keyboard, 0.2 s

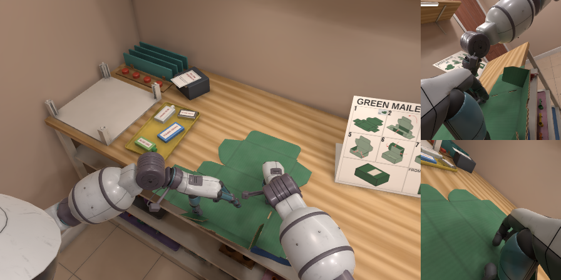R 159 964 693, 3 98 19, 12 -19 98, 24, tips 24 27 131, 25 88 135, 8 54 93. L -12 910 584, 35 94 1, -94 35 0, 75, tips 19 10 151, 22 -118 154, 8 -54 93. Base. Camera 1770, -3 72 69, 100 4 0

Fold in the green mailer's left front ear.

R> z2 L> f1 s2 thumb 0 -2 1
